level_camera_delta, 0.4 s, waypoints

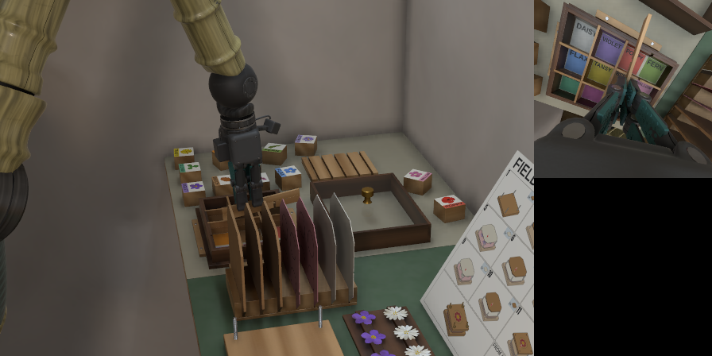R -62 742 1458, 7 100 1, 32 -1 -95, 3. Base. Camera 832, -2 43 90, 100 4 0

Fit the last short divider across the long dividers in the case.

R479512471501517500497 B500500500
